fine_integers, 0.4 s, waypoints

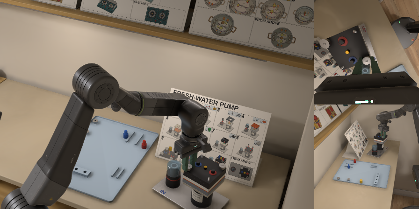R 446 -417 187, 0 0 -100, -75 67 0, 23. Base. Camera -711 -540 1219, 81 17 -56, 23 -97 4
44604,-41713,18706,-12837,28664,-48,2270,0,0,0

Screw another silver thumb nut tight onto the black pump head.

44582,-41780,18707,1000,31417,-32,0,-3,-1,-1
